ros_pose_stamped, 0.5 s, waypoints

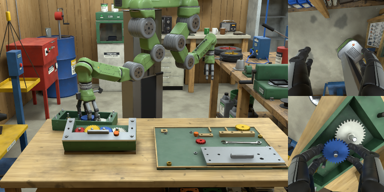R 68 -562 916, 0 1 -100, 100 -8 0, 61, tips 19 -38 146, 18 38 146, -18 37 146, -18 -36 146. L 69 467 944, 0 0 -100, 66 -76 0, 126, tips 18 74 147, 18 -74 147, -18 -74 147, -18 74 147. Base. Camera 1312 -1377 1498, -68 66 -31, 70 72 0
right_pose: {position: {x: 0.0679, y: -0.5619, z: 0.9160}, orientation: {x: -0.736, y: -0.677, z: -0.003, w: 0.001}}
right_gripper: {position: 0.0606}
right_thumb: {thumb_x: 0.0185, thumb_y: -0.0382, thumb_z: 0.1464}
right_index: {index_x: 0.0184, index_y: 0.0384, index_z: 0.1461}
right_middle: {middle_x: -0.0184, middle_y: 0.0366, middle_z: 0.1459}
right_ring: {ring_x: -0.0184, ring_y: -0.0363, ring_z: 0.1461}
left_pose: {position: {x: 0.0695, y: 0.4672, z: 0.9436}, orientation: {x: -0.937, y: -0.350, z: 0.001, w: 0.001}}
left_gripper: {position: 0.1261}
left_thumb: {thumb_x: 0.0184, thumb_y: 0.0740, thumb_z: 0.1466}
left_index: {index_x: 0.0184, index_y: -0.0741, index_z: 0.1465}
left_middle: {middle_x: -0.0184, middle_y: -0.0741, middle_z: 0.1465}
left_ring: {ring_x: -0.0184, ring_y: 0.0741, ring_z: 0.1465}
base: {forward: 0.0000, left: 0.0000, turn_left: 0.000}

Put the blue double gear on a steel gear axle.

right_pose: {position: {x: 0.0680, y: -0.5622, z: 0.9110}, orientation: {x: -0.743, y: -0.670, z: -0.003, w: 0.000}}
right_gripper: {position: 0.0461}
right_thumb: {thumb_x: 0.0184, thumb_y: -0.0190, thumb_z: 0.1425}
right_index: {index_x: 0.0204, index_y: 0.0094, index_z: 0.1391}
right_middle: {middle_x: -0.0164, middle_y: 0.0106, middle_z: 0.1400}
right_ring: {ring_x: -0.0164, ring_y: -0.0103, ring_z: 0.1401}
left_pose: {position: {x: 0.0697, y: 0.4673, z: 0.9436}, orientation: {x: -0.937, y: -0.350, z: 0.001, w: 0.001}}
base: {forward: -0.0004, left: 0.0003, turn_left: 0.000}
